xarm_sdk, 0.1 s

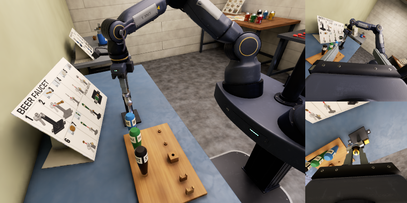R 561 -250 982, 0 0 -100, -39 -92 0, 20. L 321 232 1192, 32 -95 -7, -84 -31 44, 110. Base. Camera 610 324 1320, -21 -78 -59, -95 31 -7
right.set_servo_cartesian([561.1, -249.7, 981.7, -179.9, -0.1, -23.1])
right.set_gripper_position(153)
left.set_servo_cartesian([320.8, 232.2, 1191.6, 99.1, -63.7, 10.4])
left.set_gripper_position(850)
base.move(0.0, 0.0, 0.0)

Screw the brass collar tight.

right.set_servo_cartesian([561.2, -249.3, 981.0, -179.9, -0.1, -51.6])
right.set_gripper_position(107)
left.set_servo_cartesian([320.9, 232.4, 1191.6, 99.1, -63.8, 10.4])
base.move(0.1, 0.0, 0.0)
